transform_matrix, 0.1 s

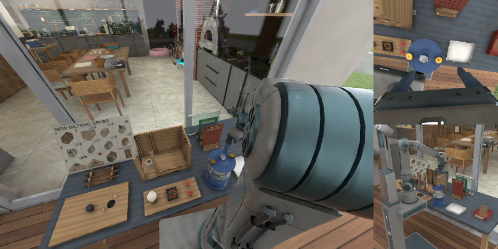R 340 -154 302, 1 1 -100, 34 -94 0, 110. Base. Camera 7 135 758, 75 -14 -65, -18 -98 0
matrix: 0.939 0.344 0.009 0.340 0.344 -0.939 0.008 -0.154 0.012 -0.004 -1.000 0.302; gripper: 0.110
base: 0.000 0.000 0.000

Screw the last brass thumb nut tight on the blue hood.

done
